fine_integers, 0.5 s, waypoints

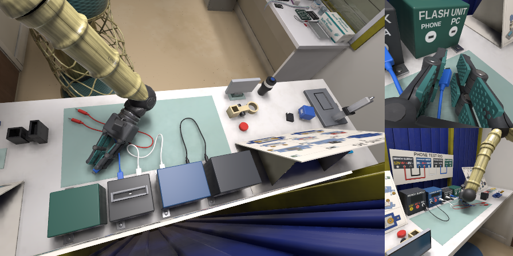R 748 -381 839, 19 -91 -37, -98 -17 -8, 18. Base. Camera 980 -389 1426, -17 45 -88, 73 65 20
74843,-38102,83859,16159,-14344,11727,1785,0,0,0

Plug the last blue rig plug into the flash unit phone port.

75125,-38181,82984,15558,-14481,10596,1640,3,1,-1
